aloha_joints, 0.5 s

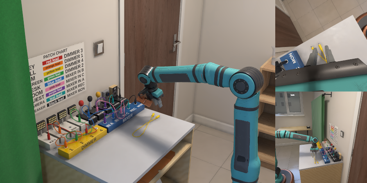R joints -18 2 104 -24 80 -73, 648 96 99, 4 -41 -91, -99 -11 0, 26. Camera -710 1126 949, 76 -50 -41, -54 -84 2
[-0.313, 0.033, 1.816, -0.420, 1.400, -1.275, 0.23]

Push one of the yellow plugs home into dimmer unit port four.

[-0.353, 0.032, 1.939, -0.604, 1.237, -1.342, 0.23]
